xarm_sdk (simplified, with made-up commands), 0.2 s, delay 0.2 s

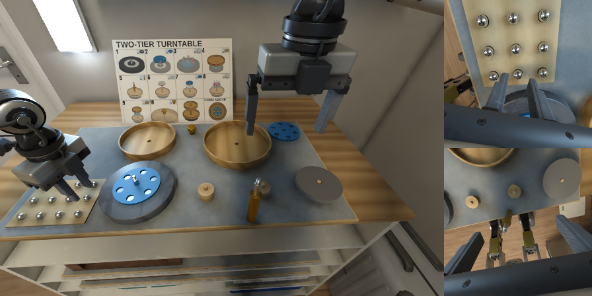R 384 -124 238, 0 0 -100, 0 -100 0, 110. L 411 316 53, 0 0 -100, 95 -30 0, 29. Base. Camera 124 -4 422, 75 -4 -66, -5 -100 0
right.set_servo_cartesian([384.4, -123.7, 237.6, -179.9, -0.1, -0.1])
right.set_gripper_position(850)
left.set_servo_cartesian([411.5, 315.9, 53.2, 179.8, 0.1, 72.7])
left.set_gripper_position(225)
base.move(0.0, 0.0, 0.0)

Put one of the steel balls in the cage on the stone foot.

left.set_servo_cartesian([411.5, 315.9, 51.2, 179.7, 0.1, 72.6])
left.set_gripper_position(201)
